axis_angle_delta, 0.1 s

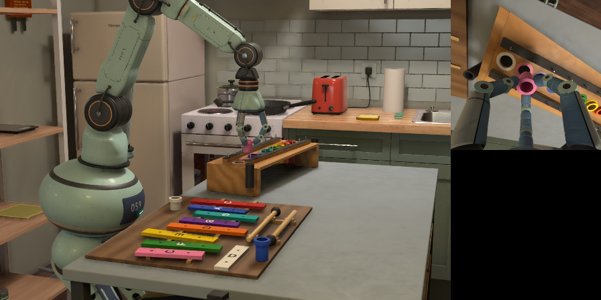R 427 23 146, 0 0 -100, 18 98 0, 28, tips 0 -21 146, 20 11 146, -18 11 146. Base. Camera 1011 -1837 483, -33 93 -19, 94 33 -1

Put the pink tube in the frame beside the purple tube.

position: -0.1 -0.5 -0.7; gripper: 1.3; thumb: 0.0 0.8 -0.3; index: -1.1 -0.5 -0.5; middle: 1.0 -0.5 -0.4
base: 0.0 0.0 0.0
